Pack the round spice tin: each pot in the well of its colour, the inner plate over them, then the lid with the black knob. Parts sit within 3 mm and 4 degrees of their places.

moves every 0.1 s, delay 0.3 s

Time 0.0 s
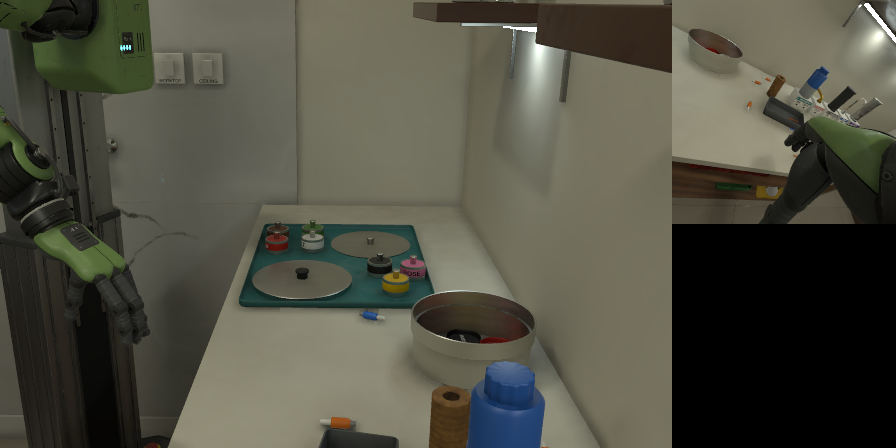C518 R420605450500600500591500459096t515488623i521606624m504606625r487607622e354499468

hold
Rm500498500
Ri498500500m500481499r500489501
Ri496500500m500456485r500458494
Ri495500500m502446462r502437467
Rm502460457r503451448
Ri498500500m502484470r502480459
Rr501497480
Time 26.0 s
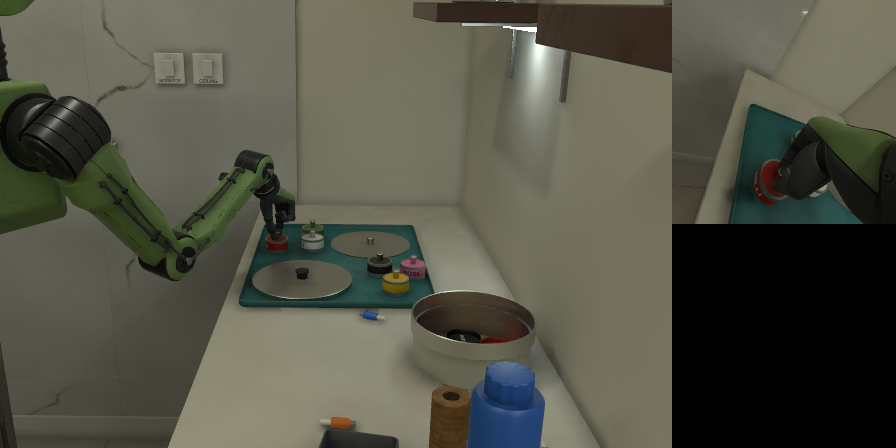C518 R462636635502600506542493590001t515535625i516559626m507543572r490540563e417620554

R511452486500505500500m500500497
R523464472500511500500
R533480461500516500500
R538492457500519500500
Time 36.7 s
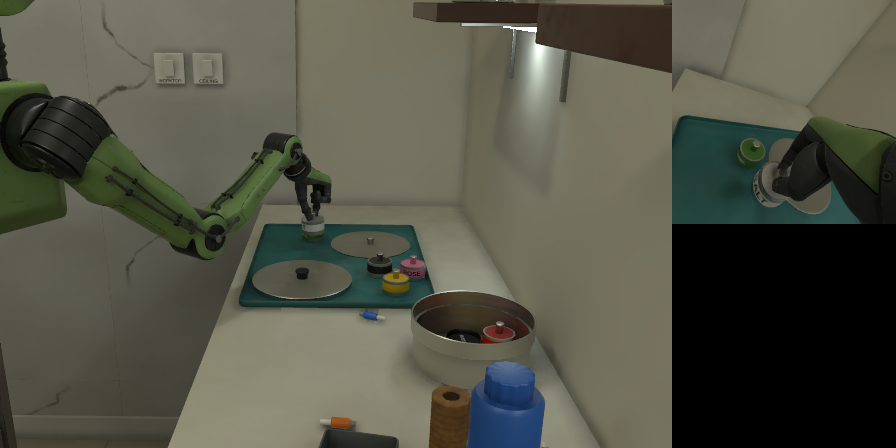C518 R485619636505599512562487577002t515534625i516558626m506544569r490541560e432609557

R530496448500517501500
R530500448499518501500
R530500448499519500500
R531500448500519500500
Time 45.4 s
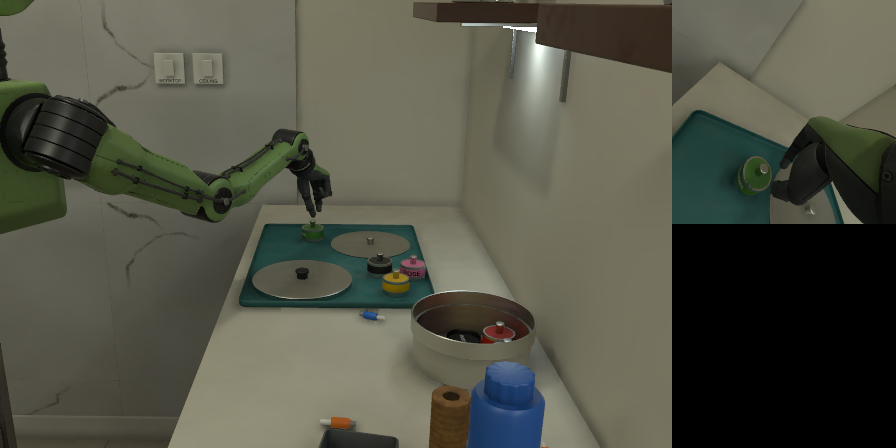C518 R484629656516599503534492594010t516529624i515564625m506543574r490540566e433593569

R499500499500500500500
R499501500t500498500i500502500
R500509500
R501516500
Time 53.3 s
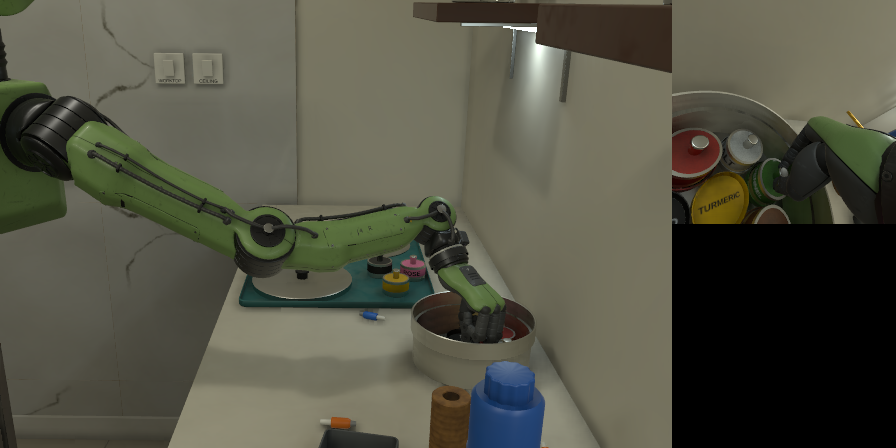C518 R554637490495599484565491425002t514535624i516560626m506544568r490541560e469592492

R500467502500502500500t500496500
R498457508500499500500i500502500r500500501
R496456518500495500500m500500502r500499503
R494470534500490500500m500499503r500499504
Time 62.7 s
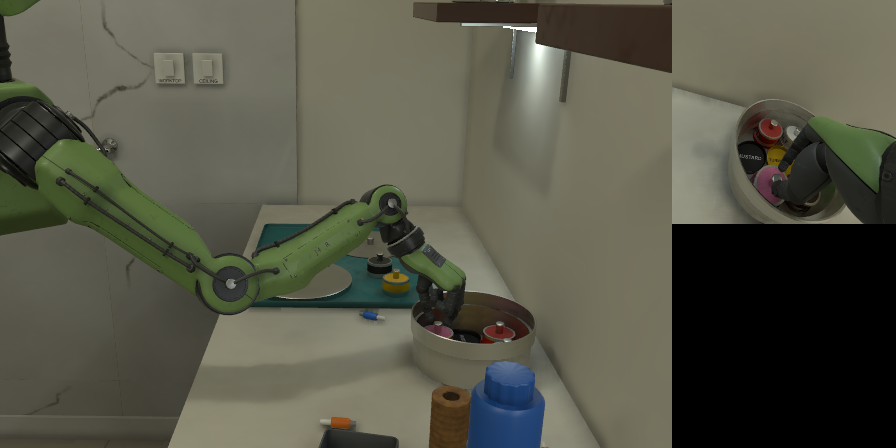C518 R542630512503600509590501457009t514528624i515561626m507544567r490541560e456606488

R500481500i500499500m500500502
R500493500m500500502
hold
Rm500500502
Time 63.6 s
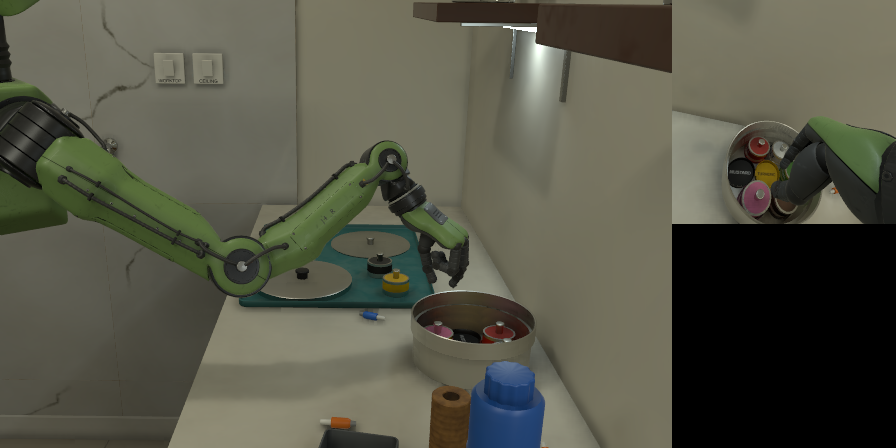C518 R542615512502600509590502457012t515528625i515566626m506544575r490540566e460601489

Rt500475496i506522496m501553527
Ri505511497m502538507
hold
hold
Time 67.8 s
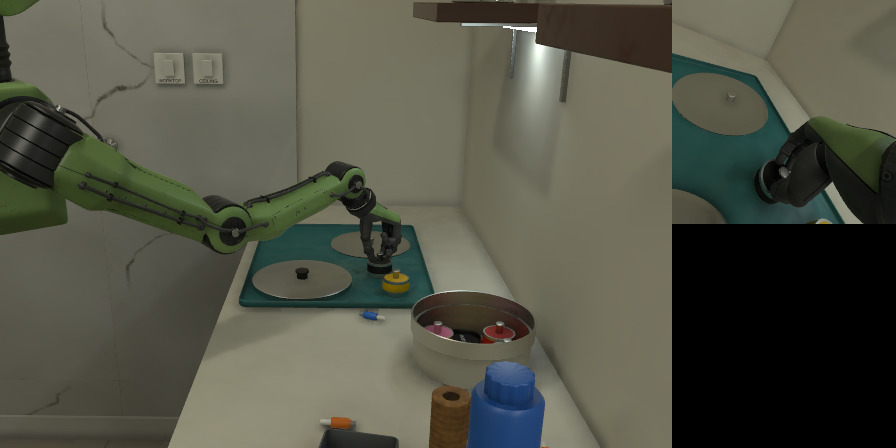C518 R522637599504600503578495562021t515529624i524564625m506565625r490540566e445599536

Rt500504500i500495500m500496500
Rt500504500i500495500m500496500
Rt500504500i500495500m500496500
Rt500501500i499499500m501500500
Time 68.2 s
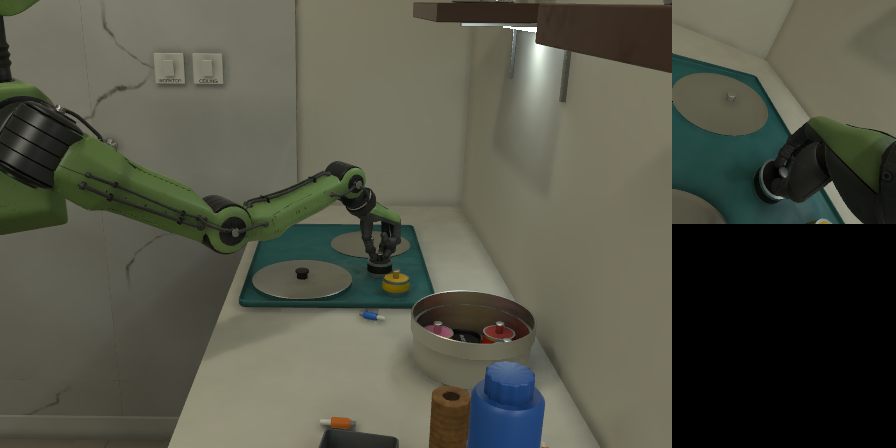C518 R522637599504600503578495562011t515534624i524559625m506560625r490540566e445599536

Rt500506498i499498499m500499499r500500499
Rt501510496i499497498m500497498r500500497
Rt501511496i499495498m499495498
R500499500t501506498i499497498m500496498r500500497
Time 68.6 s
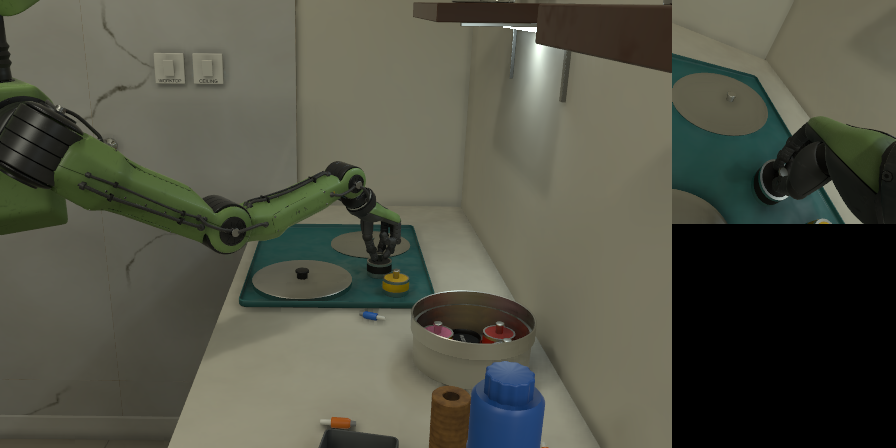C518 R522637599504600503578495562007t515536624i524557625m506559625r490540566e445599536

R500488500t500504499i499497499r500500497
R500473500r500500497
R500459499m500497499r500500497
R501453496500501500500t501506498r500501497
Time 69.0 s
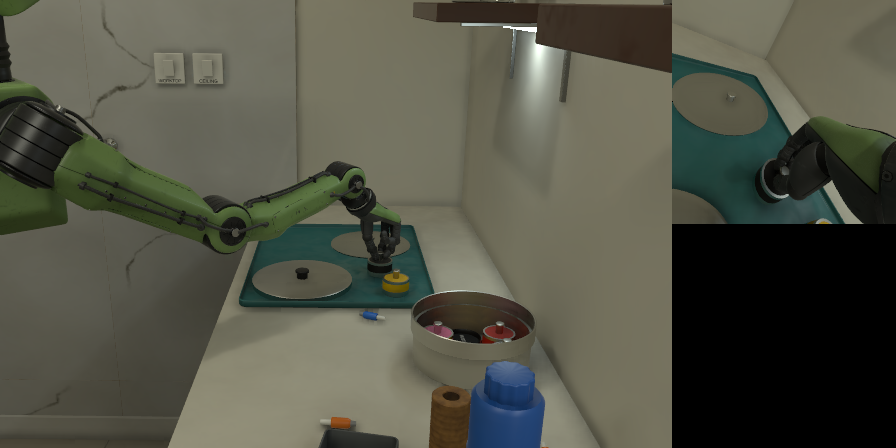C518 R522633599504600503578495562006t515537624i523557625m506558625r490540562e446599536

R507456484500505500500t501507498i499496499
R512467469500508500500t501508497m500496498r500501498
R517482459500511500500t501508497i499495498r500501498
R519493454500513501500m499495498
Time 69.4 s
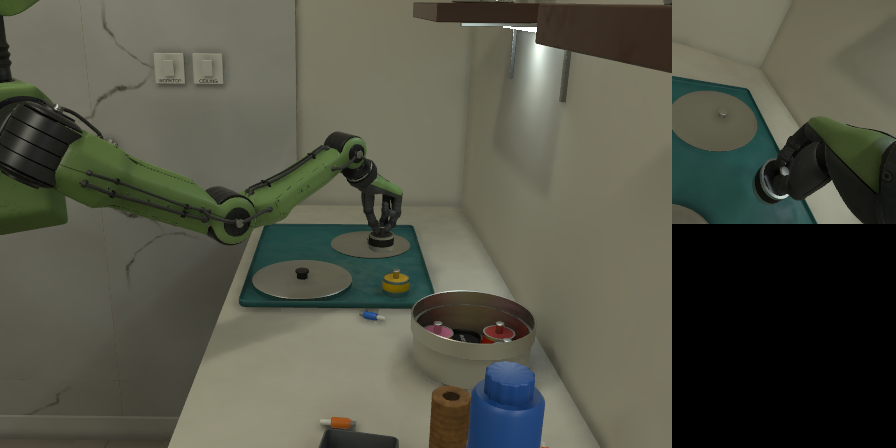C518 R523617596504600503580494560006t515537624i523557625m506559625r490541558e448595536

R519499452500514501500r500501499
R519500452500514500500
R520501451500514500500
R520500451499514500500
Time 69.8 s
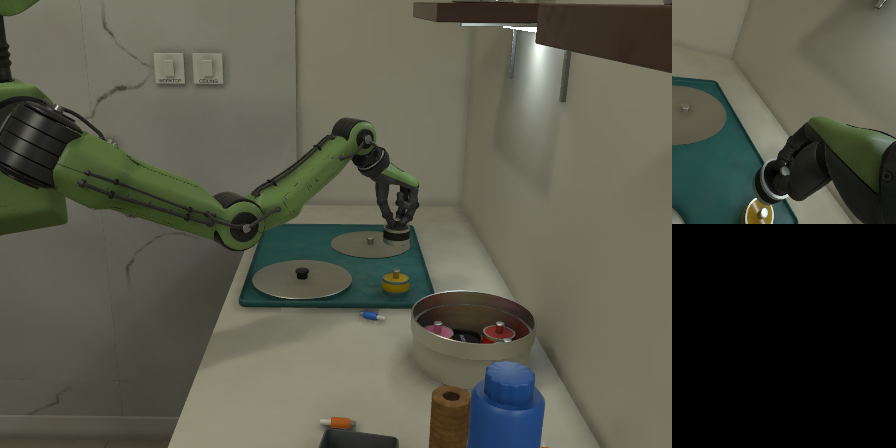C518 R531612577504600503590495544005t515537623i523556625m506558625r490542556e453597527

R520500450499514500500
R520500451500514500500
R520500451500515500500
R519500451500514500500
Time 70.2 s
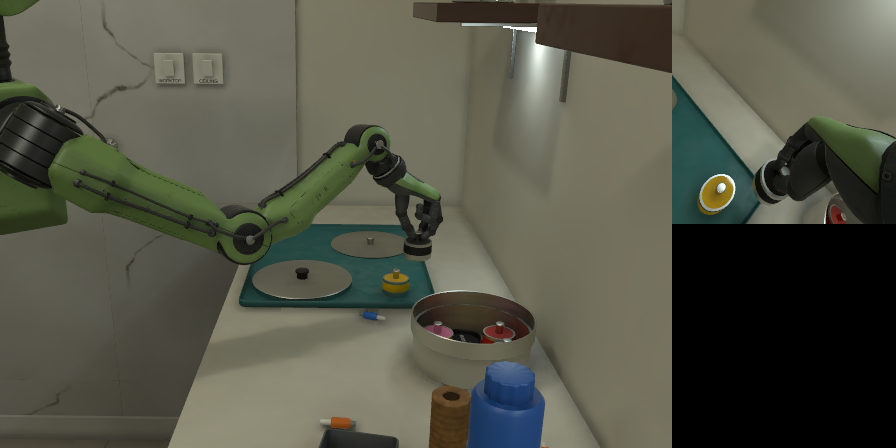C518 R539612557505600501597495524005t515537623i523556625m505558625r490543556e457598515

R519500451500514500500
R519500452500513500500
R517500457500511500500
R514500465500509500500
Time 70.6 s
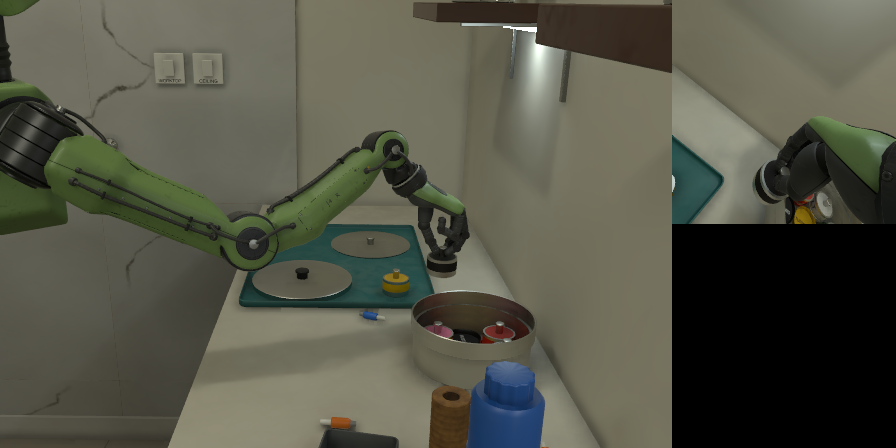C518 R548613536505600500600495503005t515537623i523556625m505558625r490543556e461596505

R508500479500505499500
R502500491500502499500
hold
R499499500
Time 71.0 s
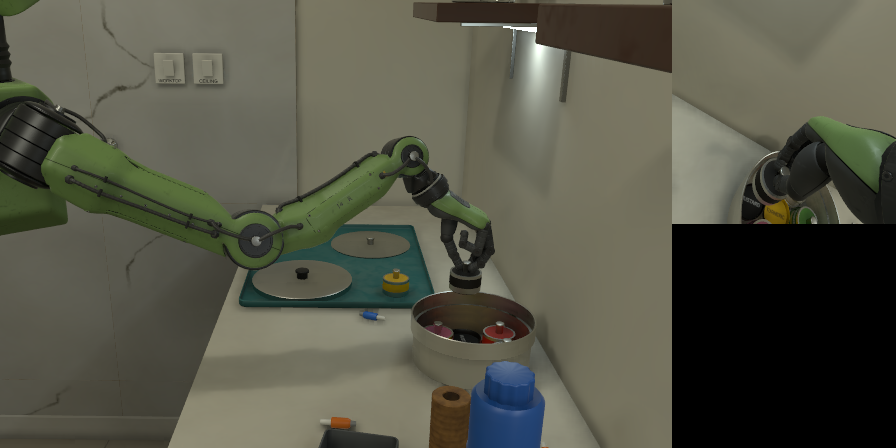C518 R555613521505600500599495489005t515537623i523556625m505558625r490543556e464593498

R499500500t500508498i500496499
R500511500
R500525500
R499535501
R499538501m500494498
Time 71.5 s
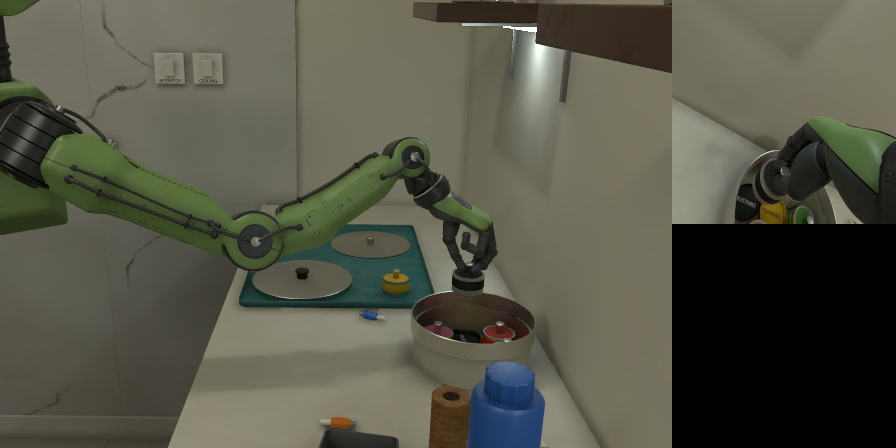C518 R554613521506600500599494489005t515537623i524556625m505558625r490543556e463594497

R500535501500499500500
R500530500
R499523500
R500515500
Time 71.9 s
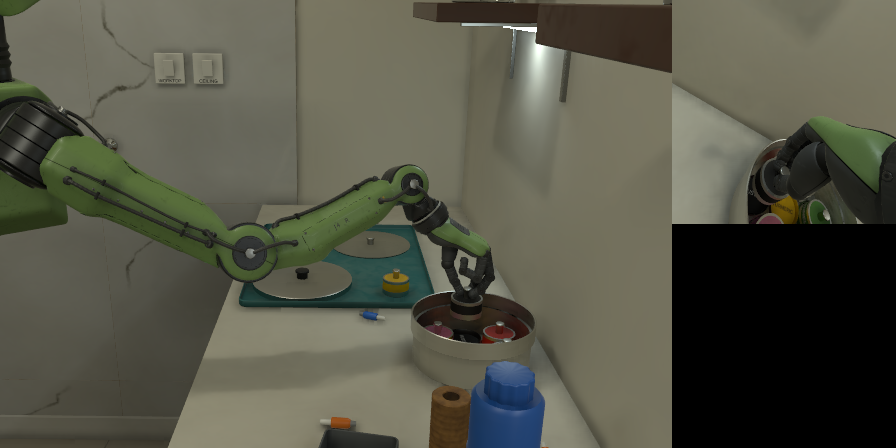C518 R554630521505600500599495490004t515537624i524555625m505558625r490543556e460599497

R500507500
hold
hold
Rt500505498i499498499m500497498
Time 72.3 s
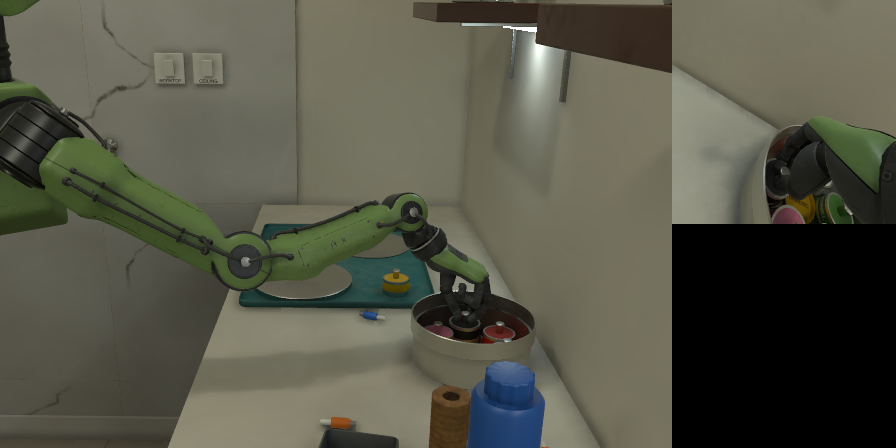C518 R554637521505600500599495490004t515537624i524555625m505558625r490543556e459601497

R500499500t500501500i500499500m500499500
R500498500t500499500i500501500m500501500
R500496500t500498500i500503500m500503500
R500484501t500497500i500504500m500504500
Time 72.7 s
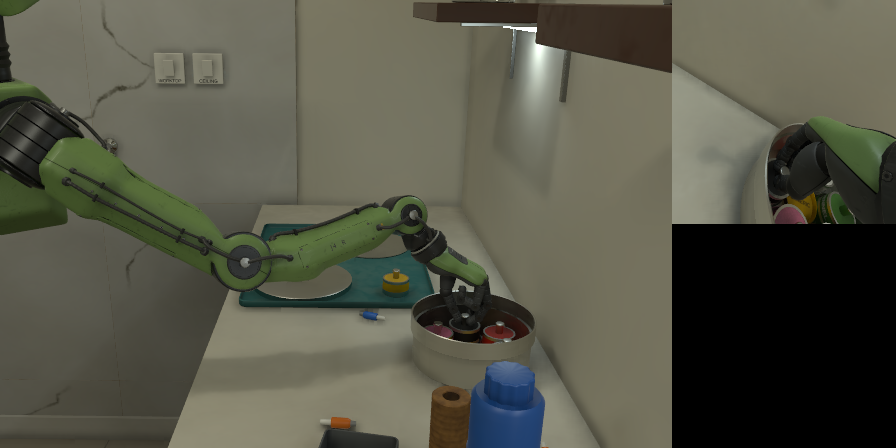C518 R554637521505600500599495490005t515537624i524556625m505558625r490543556e459602497

R499471501t500495500i500506500m500505500r500499501
R497460504t500494500i500505500m500504500r500499505
R493458510500498500500t500496500m501502500r500498506
R488467524500494500500r500498506
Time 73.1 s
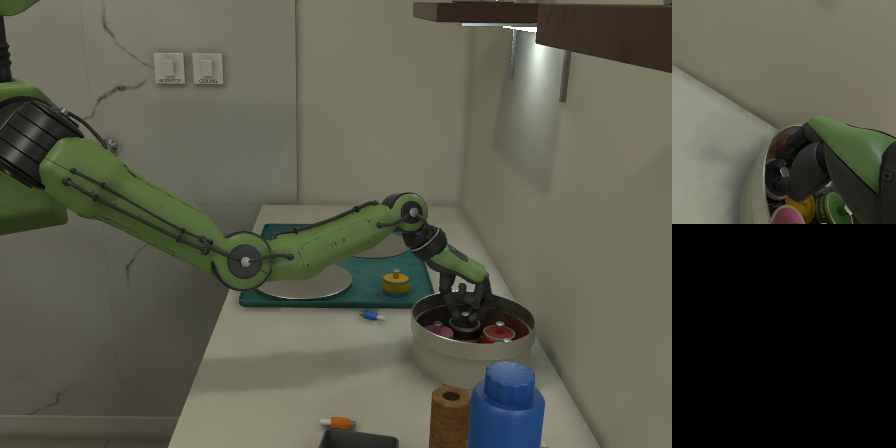C518 R554633521505600500599495490012t515534624i524559625m505562625r490543556e460600497

R482481537500490501500r500499505
R479494544500488501500
R479502546500487500500
R479505546500486500500r500500501
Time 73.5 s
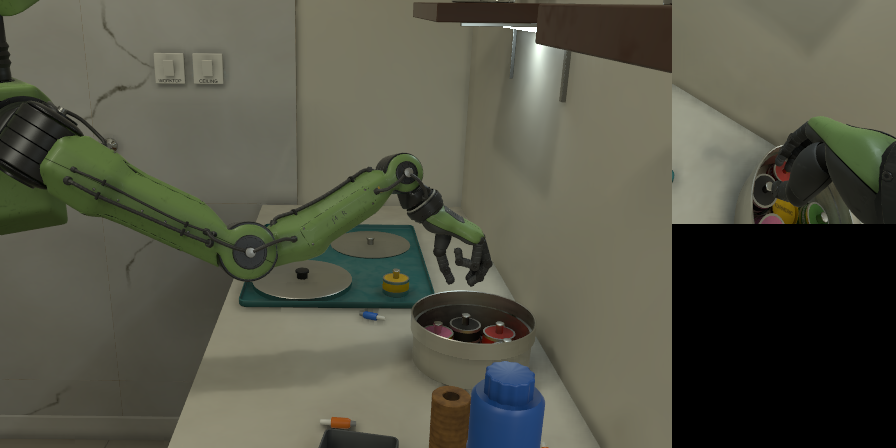C518 R549617530505600500600495498020t515529624i524564625m506565625r490540564e461598501

R479505546500486500500
R479505547500486500500
R479507547500486500500
R479512545500486500500
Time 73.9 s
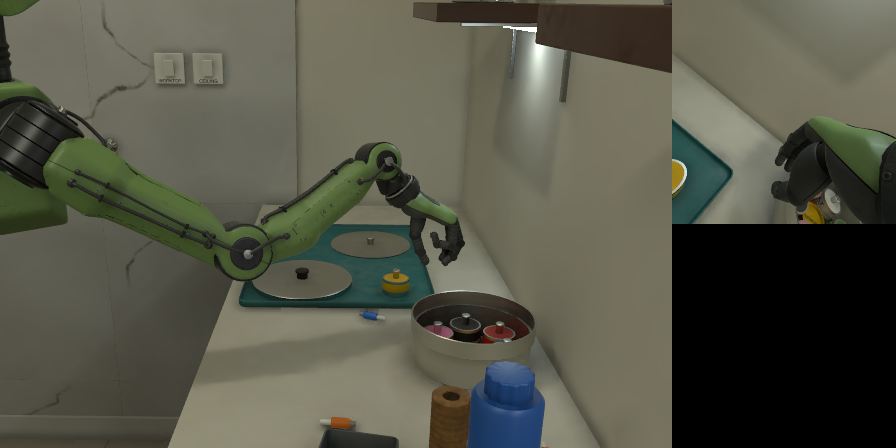C518 R541618547505600501599495515020t515529624i524564625m506565625r490540566e456602510

R481518541500487500500
R485522532500490500500
R490522522500494500500
R495514511501497500500
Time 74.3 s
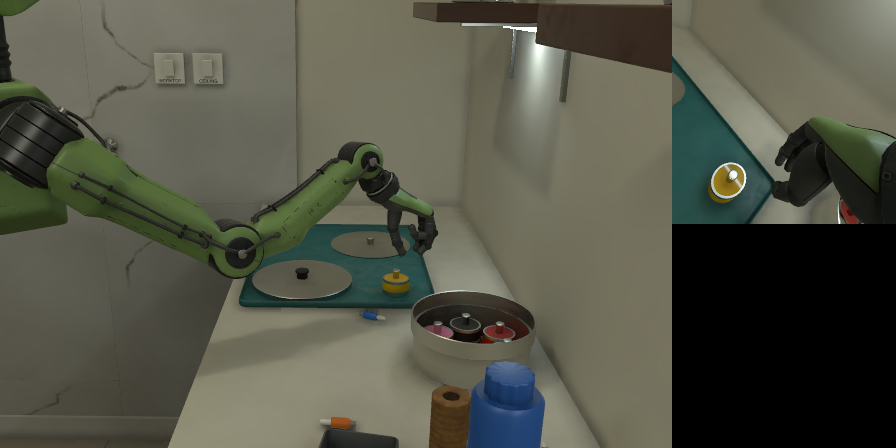C518 R532622566505600501593495536020t515529624i524564625m506565625r490540566e451605520

hold
R499500501
hold
hold
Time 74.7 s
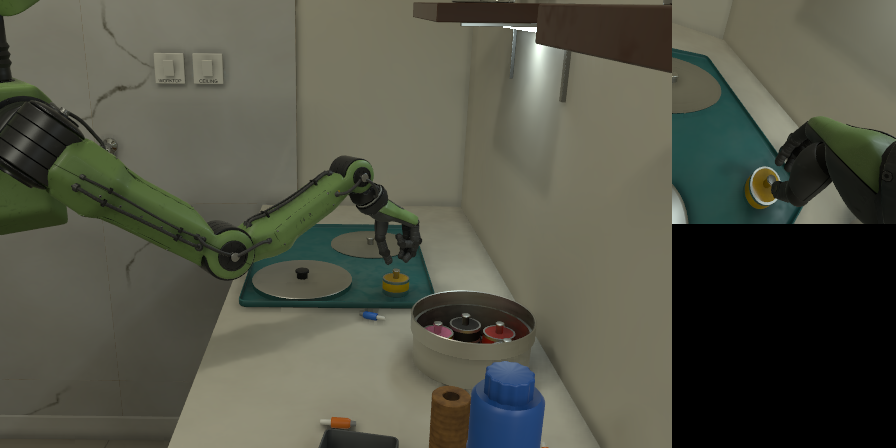C518 R528630574505600502590495543020t515529624i524564625m506565625r490540566e448607522

hold
R500508500t500498500i499503500m500502500
R500516500
R500519500
R500514500
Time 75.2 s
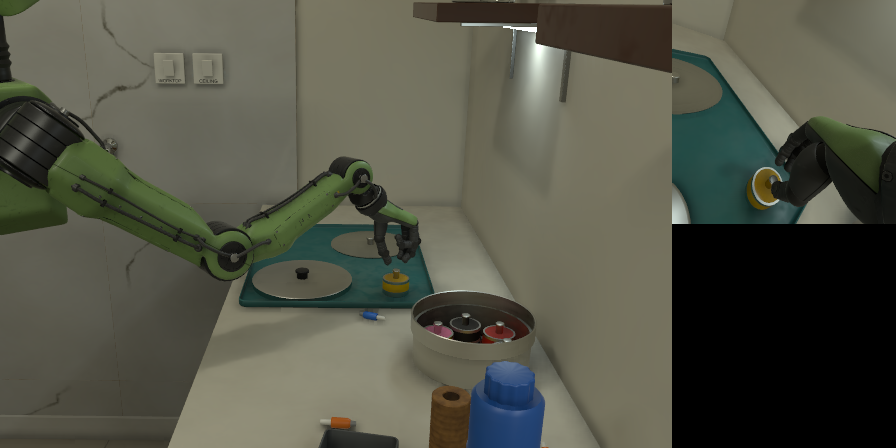C518 R528630574505600503590494543020t515529624i524564625m506565625r490540566e448607522

R499508500
hold
hold
hold
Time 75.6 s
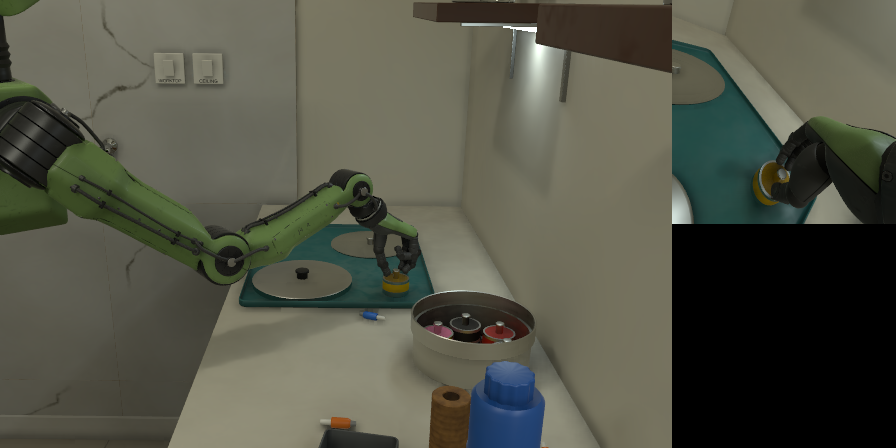C518 R528637574505600503590494543024t515527624i523567625m506566625r490540566e446609521

Rt500504500i500496500m500495500
R501500499
Rt500504500i500496500m500495500
Rt500503500i500496500m500495500
Rt500503500i500496500m500495500
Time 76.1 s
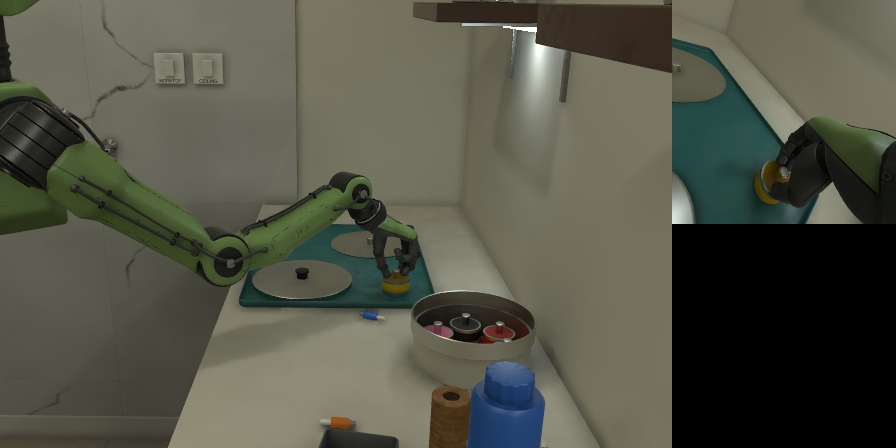C518 R528637574505600503590494543017t515530624i523563625m506562625r490540566e446609521

Rt500503500i500496500m500495500
Rt500503500i500496500m500494499
Rt500499500i500496500m500499499
Rt500501500i501500500m500499500
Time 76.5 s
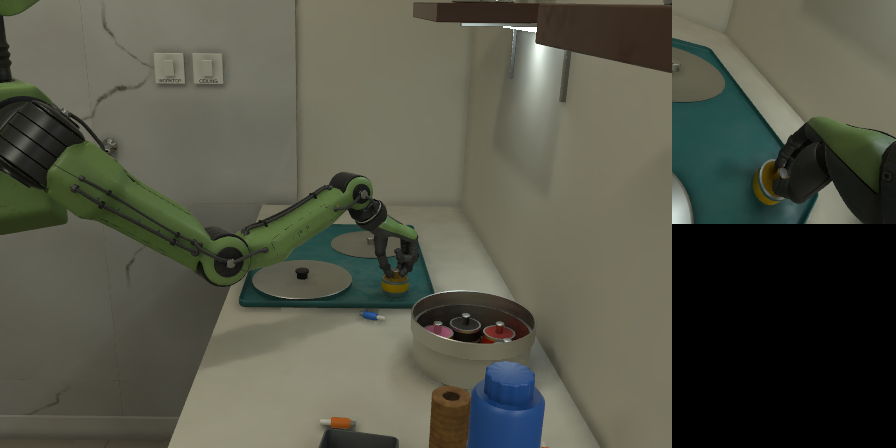C518 R528637574505600503590494543010t515533624i523559625m507557626r490540566e446609521

Rt501506498i500499499m500498499r500500499
Rt501511497i499498498m499496498r500500497
Rt501508498i499497499
R499492500i499496499r500500497
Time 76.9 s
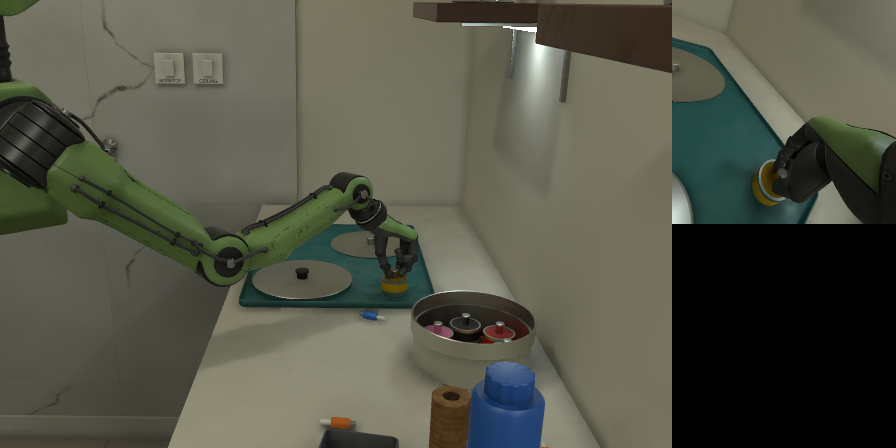C518 R528637574505600503590494543008t515533624i524558625m507556625r490540566e446609521

R499478500t500504499r500500497
R500463500500500500500t500505499m500498500
R501453498500501500500r500500497
R505454488500504500500t501507498i499495498m500497499
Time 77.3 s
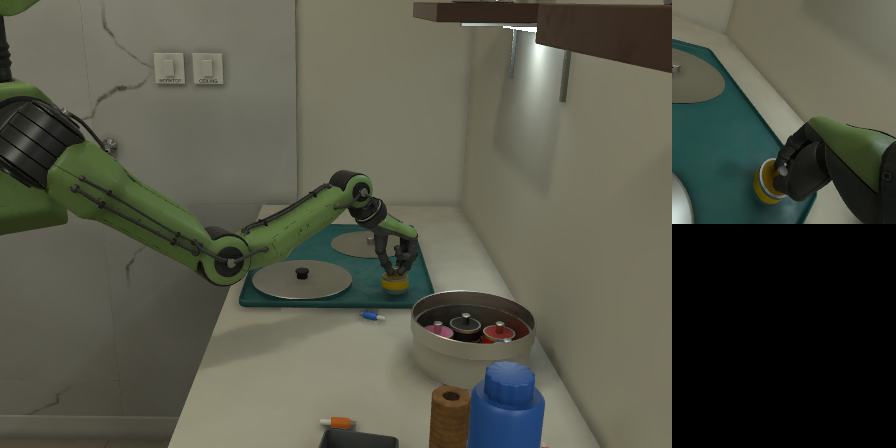C518 R528633574505600503590494543005t515536624i524558625m506554624r490540562e447608522

R510463473500508501500t501508497i499494498r500501497
R514477461500512501500t501509497m500496498
R517490454500514500500r500501498
R518497451500515500500i499493498r500501499
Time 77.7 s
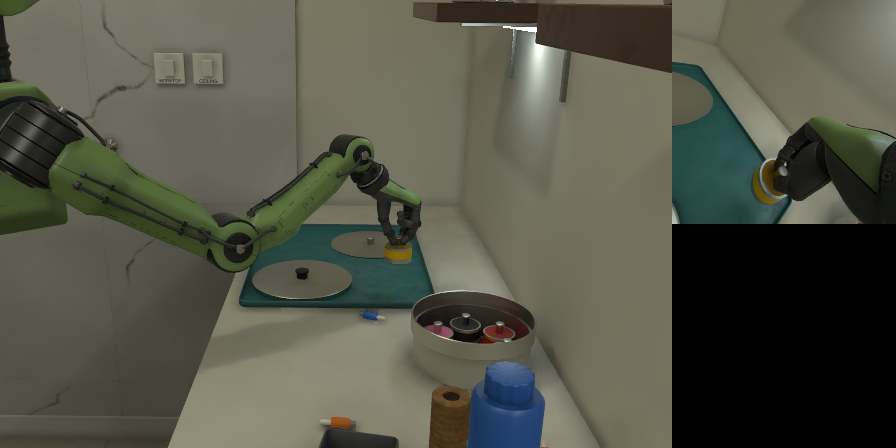C518 R530615569505600502593495538004t515536624i524557625m506554625r490541559e452602521

R517500451500515500500r500501499
R517501451500515500500
R518501450500515500500
R518500450500515500500
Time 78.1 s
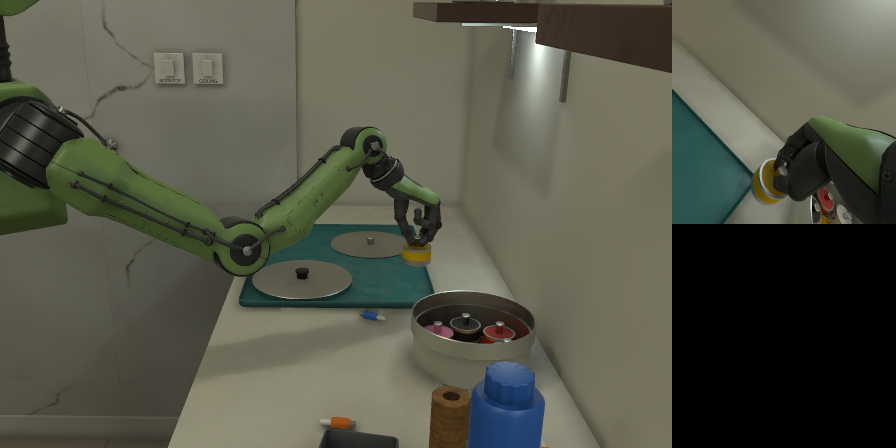C518 R539612546505600501599495514004t515536624i524557625m506553625r490542556e457601510

R518500450500515500500
R518500450500515500500
R517499451500514500500
R515500455500512500500
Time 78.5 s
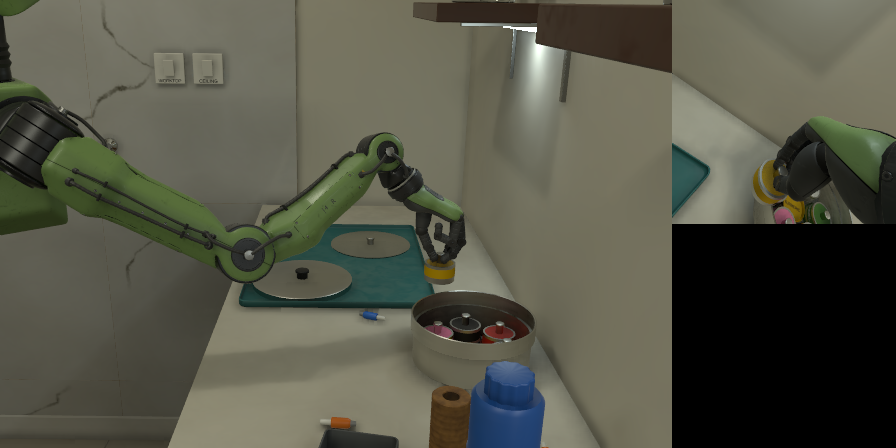C518 R547613525505600500599495491004t515536624i524557625m506553625r490542556e460599499

R513500462500510500500
R509500473500507500500
hold
hold
